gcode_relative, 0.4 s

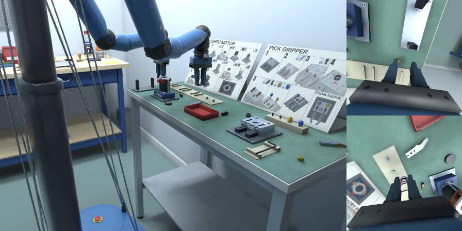R 556 -112 89, 1 0 -100, -92 38 -1, 21. L 562 188 66, -1 0 -100, 18 98 0, 34. Base. Camera -353 -926 380, 63 69 -36, 74 -67 1

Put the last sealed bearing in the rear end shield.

T1 G91 G1 X-49.3 Y69.0 Z44.8 A0.0 B-0.1 C10.9 S12.0
T2 G91 G1 X8.6 Y-19.0 Z-19.4 A-0.1 B-0.2 C8.7 S33.8
